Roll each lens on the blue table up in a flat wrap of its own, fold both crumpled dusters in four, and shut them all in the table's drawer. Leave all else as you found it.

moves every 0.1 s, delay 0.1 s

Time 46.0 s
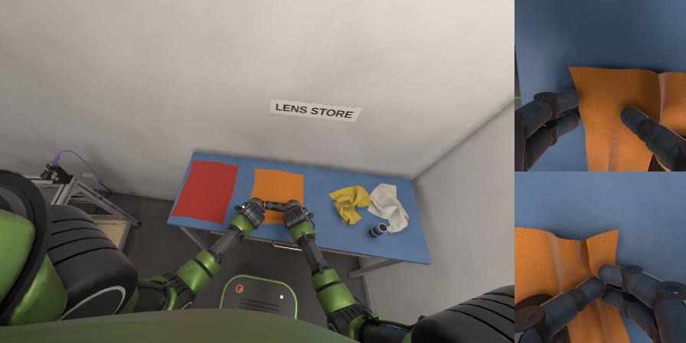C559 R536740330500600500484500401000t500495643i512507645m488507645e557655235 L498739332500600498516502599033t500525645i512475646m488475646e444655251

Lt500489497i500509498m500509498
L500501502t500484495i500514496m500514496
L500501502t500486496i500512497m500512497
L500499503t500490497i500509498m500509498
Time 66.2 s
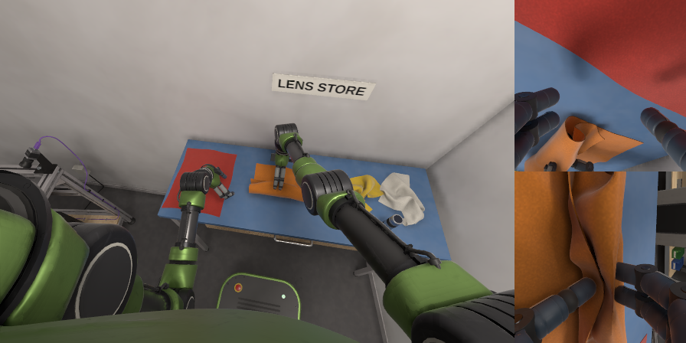C559 R522707358488569429489428431013t500488642i512518646m488518646e542620308 L468702356541590514468500595071t500545646i512456647m488456646e447655245

R502502504510500498500t500489503i500504501m500504501
R502502506513500498500t500483503i500509501m500509501
R502501507515500497500t500488502i500506500m500506500
R502499508515500497500t500489501i500509500m500509500
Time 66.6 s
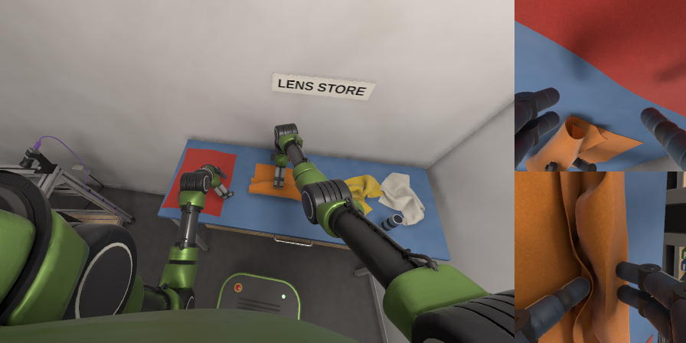C559 R522707360489575434488434426027t500479645i512523647m488523647e543626303 L468702356541590514468500595071t500545646i512456647m488456646e447655245

R502498508516500498500
R502498508515500498500t500494500i500507500m500507500
R502497508515500498500i500503500m500504500
R502496507515500497500m500501500
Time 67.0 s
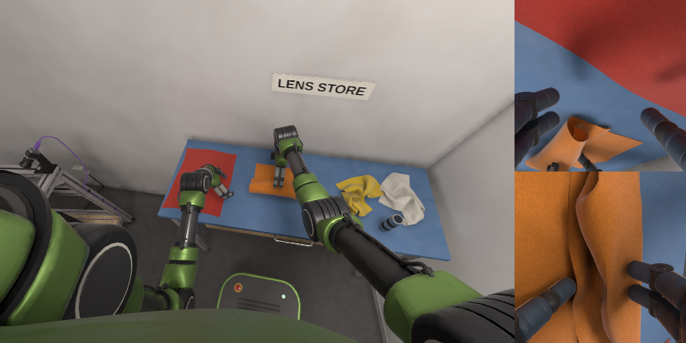C559 R523707363491584447487446417046t500469646i512532647m488532647e544634294 L468702356541590514468500595071t500545646i512456647m488456646e447655245

R502496507515500498500i500499500m500498500
R502496506515500498500i500498500
R502497505514500498500
R502498505510500498500i500498500m500498500
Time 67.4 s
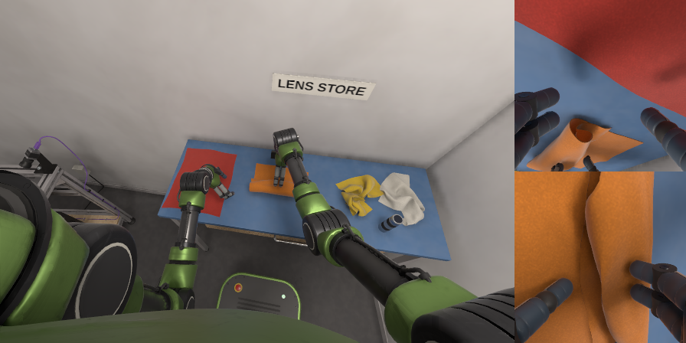C559 R524706366493592461486461409049t500467645i512534647m488533647e544639288 L468702356541590514468500595071t500545646i512456647m488456646e447655245

R501500505m500498500
R501501506503500499500
R501501505
hold
